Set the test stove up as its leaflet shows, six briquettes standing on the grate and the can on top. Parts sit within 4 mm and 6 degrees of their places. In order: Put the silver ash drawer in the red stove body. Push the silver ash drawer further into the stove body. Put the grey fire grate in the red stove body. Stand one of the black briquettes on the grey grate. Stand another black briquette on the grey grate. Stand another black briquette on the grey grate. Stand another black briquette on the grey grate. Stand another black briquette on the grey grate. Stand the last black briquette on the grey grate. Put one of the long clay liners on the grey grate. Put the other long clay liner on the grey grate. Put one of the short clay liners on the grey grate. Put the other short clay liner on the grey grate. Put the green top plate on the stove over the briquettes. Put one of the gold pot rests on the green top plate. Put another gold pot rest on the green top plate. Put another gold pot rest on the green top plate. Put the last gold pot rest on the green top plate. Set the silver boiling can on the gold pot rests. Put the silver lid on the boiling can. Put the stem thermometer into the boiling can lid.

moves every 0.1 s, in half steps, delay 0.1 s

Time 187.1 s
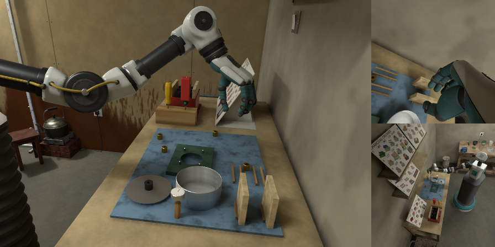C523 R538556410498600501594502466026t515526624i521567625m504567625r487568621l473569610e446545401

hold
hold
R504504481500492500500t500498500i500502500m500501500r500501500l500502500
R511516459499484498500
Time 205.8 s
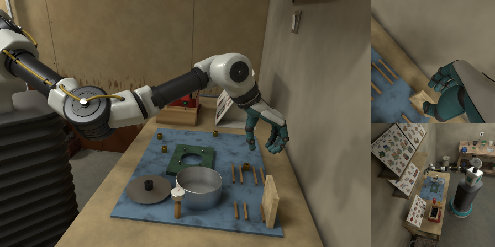C523 R557578397500600500599500511029t515525624i521569625m504569625r487569622l472571609e456551384

R522548461499520498500
R512542475499512498500
R505532487499506498500
R499516496
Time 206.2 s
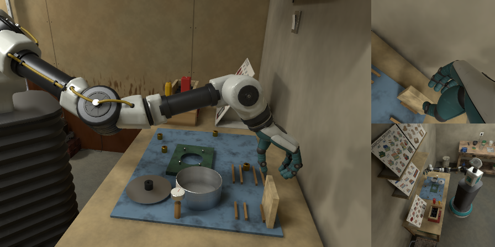C523 R563588388500600501600501497029t515525624i521569625m504569625r487569622l472571609e459552392

R496502498499502498500
hold
hold
hold
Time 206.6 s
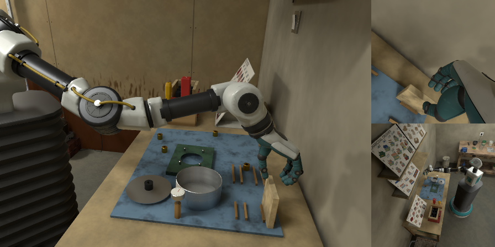C523 R563591388500600500600500496029t515525624i521569625m504569625r487569622l472571609e459553393

hold
hold
hold
R494494502
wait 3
R494510499
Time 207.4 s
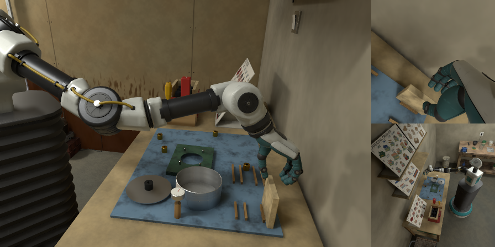C523 R563590388500600500600500496029t515525624i521569625m504569625r487569622l472571609e459553392

R494524499
R494534499498500501500
R496532501
R497524502
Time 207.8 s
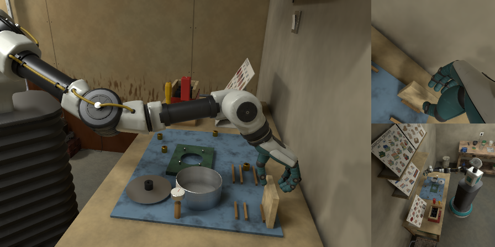C523 R563597387499600500600501496029t515525624i521569625m504569625r487569622l472571609e458554393

R496514501
R494506502
R493500500
hold
